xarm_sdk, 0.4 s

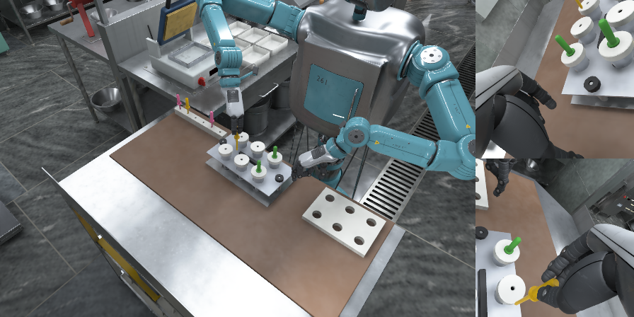R 460 -153 1086, -1 0 -100, 72 70 -1, 4, tips 16 37 124, 21 57 125, 4 55 125. L 425 105 1003, 0 0 -100, -70 71 0, 46, tips 15 -5 125, 15 -88 126, 6 -43 74. Base. Camera 1056 378 1798, -51 -45 -73, -65 76 -2
right.set_servo_cartesian([460.2, -153.2, 1085.9, -179.7, -0.2, 134.3])
right.set_gripper_position(38)
right.move_thumb(15.7, 36.5, 124.2)
right.move_index(21.0, 56.9, 125.3)
right.move_middle(4.2, 54.8, 125.1)
left.set_servo_cartesian([425.1, 105.0, 1003.3, 179.9, 0.0, -135.2])
left.set_gripper_position(407)
left.move_thumb(15.4, -4.8, 124.7)
left.move_index(15.1, -88.5, 125.7)
left.move_middle(6.1, -43.2, 73.9)
base.move(0.0, 0.0, 0.0)

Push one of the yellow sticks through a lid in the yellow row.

right.set_servo_cartesian([469.1, -126.7, 1076.5, -180.1, -0.1, 134.6])
right.set_gripper_position(0)
right.move_thumb(15.8, 43.4, 122.2)
right.move_index(20.6, 52.8, 124.0)
right.move_middle(4.6, 52.2, 124.3)
left.set_servo_cartesian([425.0, 105.3, 1003.5, 179.9, -0.1, -135.2])
left.set_gripper_position(406)
left.move_thumb(15.3, -4.8, 124.7)
left.move_index(15.2, -88.7, 125.7)
left.move_middle(6.1, -43.2, 73.6)
base.move(0.0, -0.2, 0.0)
